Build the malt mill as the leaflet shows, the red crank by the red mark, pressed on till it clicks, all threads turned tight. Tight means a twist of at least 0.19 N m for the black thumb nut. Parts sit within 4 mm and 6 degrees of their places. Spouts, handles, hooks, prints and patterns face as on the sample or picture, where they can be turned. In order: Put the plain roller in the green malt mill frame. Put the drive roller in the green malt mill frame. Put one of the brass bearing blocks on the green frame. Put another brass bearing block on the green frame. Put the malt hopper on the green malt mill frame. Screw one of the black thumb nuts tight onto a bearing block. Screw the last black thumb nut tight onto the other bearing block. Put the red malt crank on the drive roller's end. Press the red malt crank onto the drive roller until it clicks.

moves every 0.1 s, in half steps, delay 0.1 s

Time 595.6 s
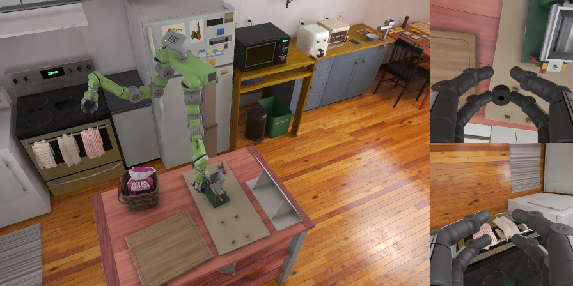C544 R279828669462590479415457471026t518479646i518521647m482521646r482478647e353823711 L482860523500600500584500554019t519518646i518482647m482482646r482518647e473817598

B503499500
hold
hold
B502500501
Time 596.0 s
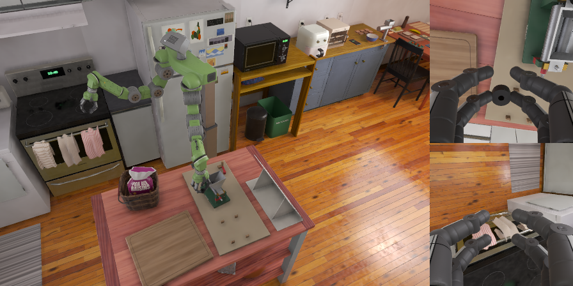C544 R278828669462590479415457471026t518479646i518521647m482521646r482478647e352823711 L481860523500600499584500554019t519518646i518482647m482482646r482518647e472817598

B504499501
B506498502
Lr500485494 B507498502
B508498502
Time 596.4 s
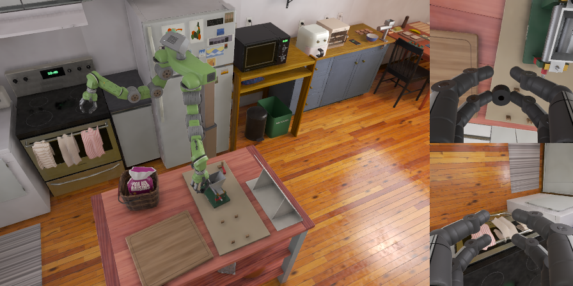C544 R277828668462590478415457470026t518479646i518521647m482521646r482478647e350823710 L481860523500600500584500554019t519518646i518482647m482482646r482518647e471817597

B509497502
B510497502
B510497503
B510497503
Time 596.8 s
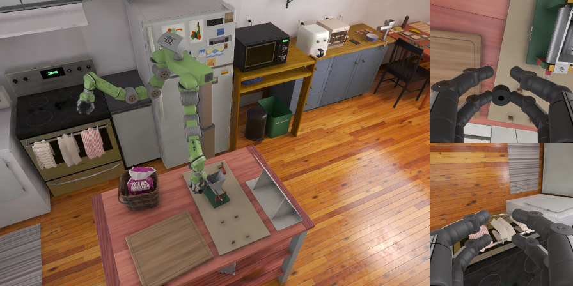C544 R273828665462590478415457470026t518479646i518521647m482521646r482478647e346823708 L477860521500600499584500555019t519518646i518482647m482482646r482518647e468817596

B510497503
B510497502
B509497502
B508498502
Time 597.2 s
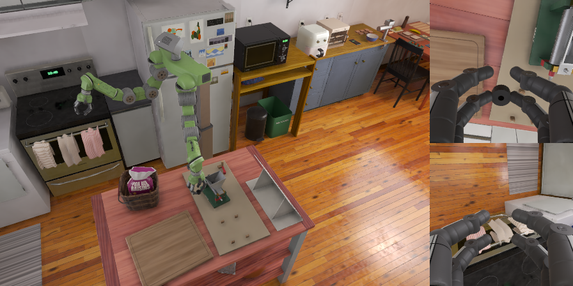C544 R269828662462590478415457469026t518479646i518521647m482521646r482478647e342823706 L475860520500600500583500556019t519518646i518482647m482482646r482518647e464817595

B507498502
B505498501
B504499501
Lr500485494
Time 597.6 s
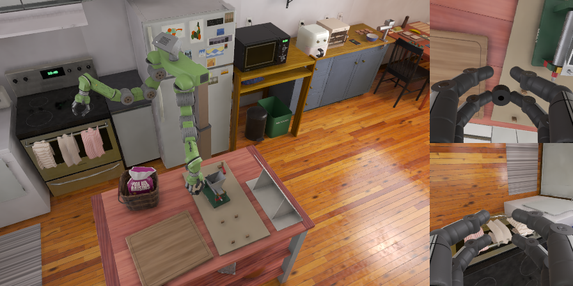C544 R267828661463590478415457469026t518479646i518521647m482521646r482478647e340823705 L473860520500600500583500556019t519518646i518482647m482482646r482518647e463817594

B502500500
B503499501
B507498502
B511496503
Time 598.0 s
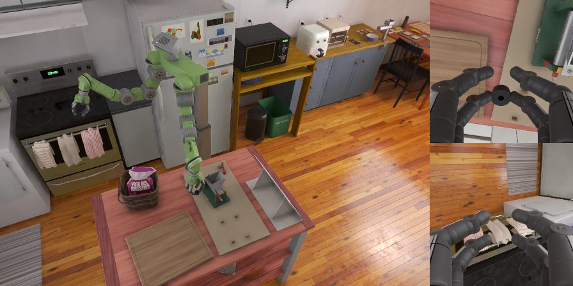C544 R266828660462590478416457468026t518479646i518521647m482521646r482478647e339823704 L473860519500600499583500556019t519518646i518482647m482482646r482518647e462817594

B512496503
B511497503
B507498501
hold
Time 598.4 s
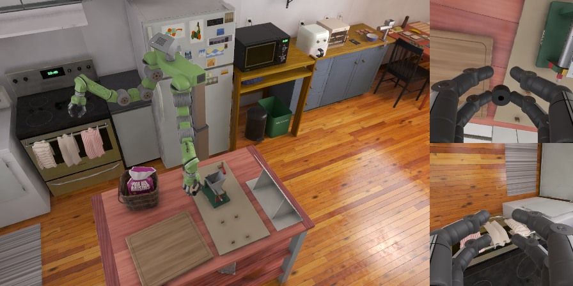C544 R261828657463590477416457468026t518479646i518521647m482521646r482478647e334823702 L469860518500600500582500557019t519518646i518482647m482482646r482518646e458817592

hold
hold
hold
hold
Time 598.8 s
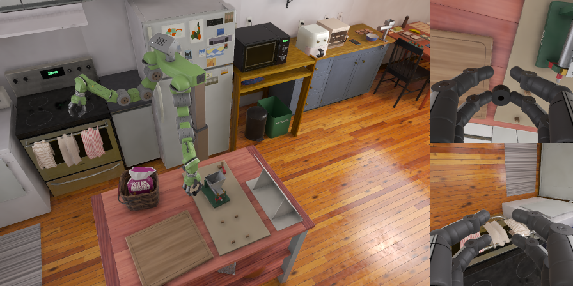C544 R262827658462590477416457468026t518479646i518521647m482521646r482478647e334823702 L470859518500600499582501557019t519518646i518482647m482482646r482518646e458817592

hold
hold
hold
hold
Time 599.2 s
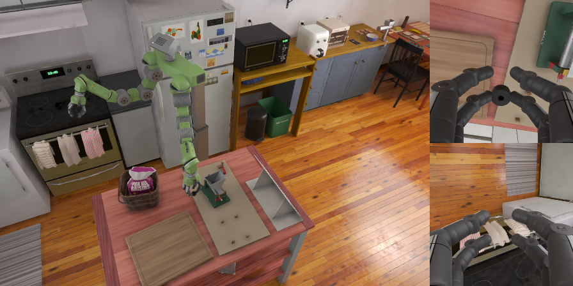C544 R261828657463590477416457468026t518479646i518521647m482521646r482478647e334823702 L469860518500600500582500557019t519518646i518482647m482482646r482518646e458817592

hold
L506498506500492500500
L510498508500480500500
L516498510500464500500
